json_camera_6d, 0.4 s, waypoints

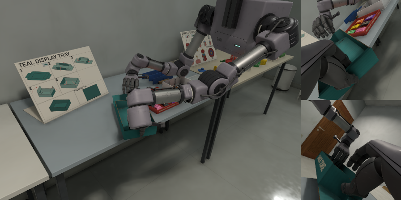R -82 -18 1061, -1 96 -28, 7 -27 -96, 39, tips 15 20 125, 23 73 125, 5 74 125, -13 73 122, -34 74 109. L -40 135 903, -6 75 66, 8 66 -74, 0, tips 16 -36 125, 21 -53 125, 5 -50 122, -11 -47 120, -29 -50 109. Base. Camera 1378, 6 -87 -49
{"right": {"position": [-0.082, -0.018, 1.061], "rotation": [0.998, 0.033, 0.059, 0.066, -0.274, -0.960], "gripper": 0.039, "thumb": [0.015, 0.020, 0.125], "index": [0.023, 0.073, 0.125], "middle": [0.005, 0.074, 0.125], "ring": [-0.013, 0.073, 0.122], "little": [-0.034, 0.074, 0.109]}, "left": {"position": [-0.040, 0.135, 0.903], "rotation": [0.996, -0.009, 0.094, 0.076, 0.664, -0.744], "gripper": 0.000, "thumb": [0.016, -0.036, 0.125], "index": [0.021, -0.053, 0.125], "middle": [0.005, -0.050, 0.122], "ring": [-0.011, -0.047, 0.120], "little": [-0.029, -0.050, 0.109]}, "base": [0.000, 0.000, 0.000]}

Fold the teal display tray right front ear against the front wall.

{"right": {"position": [-0.082, -0.017, 1.058], "rotation": [0.998, 0.031, 0.062, 0.068, -0.270, -0.960], "gripper": 0.038, "thumb": [0.015, 0.020, 0.124], "index": [0.023, 0.073, 0.125], "middle": [0.005, 0.074, 0.125], "ring": [-0.014, 0.074, 0.122], "little": [-0.034, 0.074, 0.109]}, "left": {"position": [-0.040, 0.135, 0.903], "rotation": [0.995, -0.010, 0.101, 0.082, 0.667, -0.740], "gripper": 0.000, "thumb": [0.021, -0.073, 0.107], "index": [0.019, -0.031, 0.114], "middle": [0.005, -0.042, 0.118], "ring": [-0.011, -0.044, 0.118], "little": [-0.032, -0.050, 0.108]}, "base": [0.000, 0.000, 0.000]}
